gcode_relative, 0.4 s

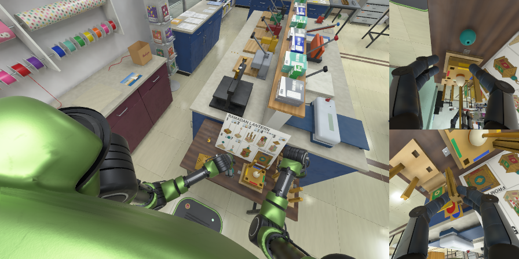R 521 -341 200, 24 -1 -97, 43 90 10, 14, tips 0 -13 146, 12 13 148, -12 24 147. L 427 -75 141, 3 -41 -91, 99 12 -2, 55, tips 0 37 145, 12 -36 147, -12 -36 146. Base. Camera 97 29 984, 50 24 -83, 43 -90 0

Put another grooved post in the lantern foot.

T1 G91 G1 X11.0 Y35.9 Z-4.3 A0.0 B0.0 C0.0 S0.5
T2 G91 G1 X0.1 Y0.3 Z0.0 A0.0 B0.0 C0.0 S55.4
